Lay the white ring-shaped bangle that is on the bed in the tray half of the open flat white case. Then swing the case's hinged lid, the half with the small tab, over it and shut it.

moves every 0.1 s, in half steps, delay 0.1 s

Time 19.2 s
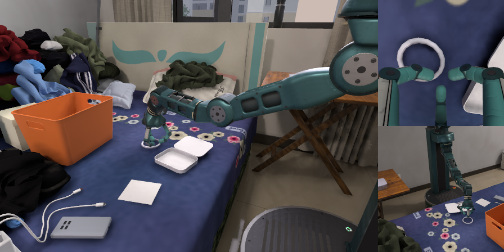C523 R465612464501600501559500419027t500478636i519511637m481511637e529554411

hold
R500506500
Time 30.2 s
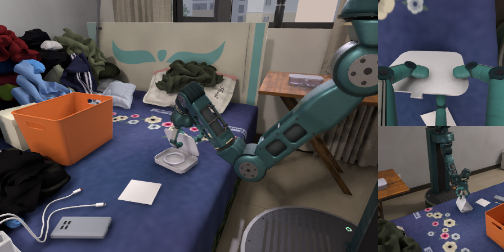C523 R497596434510596525541519411045t500469637i527515637m473515637e546585383

R483544474515504476500
R490538483512504480500
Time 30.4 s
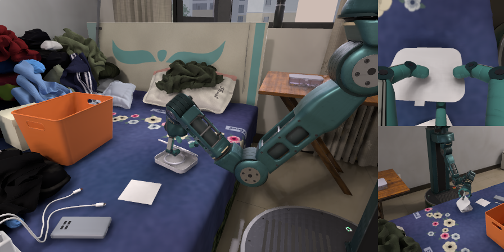C523 R495601430520593532541521412045t500469637i527515637m473515637e545585379

R495532489510502485500
R495526491507502489500
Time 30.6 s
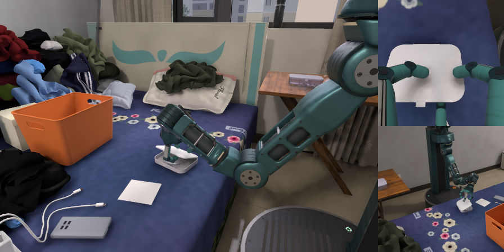C523 R495604429527590535541522412045t500469637i527515637m473515637e544585378

R493514489503500494500
R490504487
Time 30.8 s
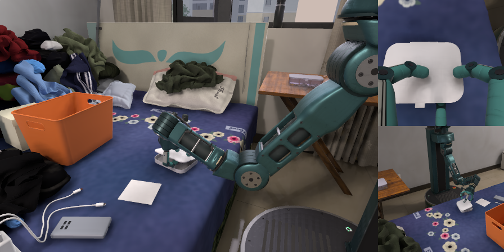C523 R494607428530588537542522412045t500469637i527515637m473515637e544585377

R488500485
R488500483
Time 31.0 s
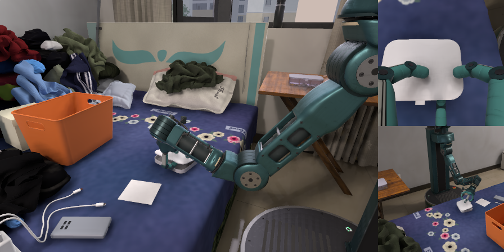C523 R493607427530588537542523412045t500469637i527515637m473515637e543584376

R488500483
R488500483498500502500
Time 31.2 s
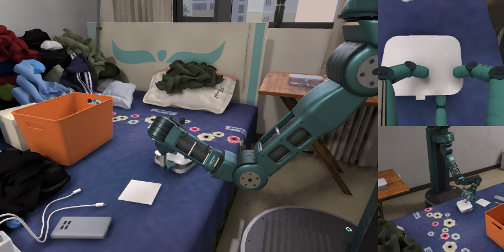C523 R492607425530588537542523412045t500469637i527515637m473515637e542584375

R488504485491500507500
R488510485482502514500
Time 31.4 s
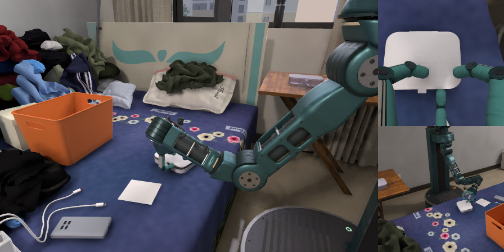C523 R491607423529588536542522412045t500469636i527515637m473515637e542584375

R490512487478502517500
R490512487478500517500
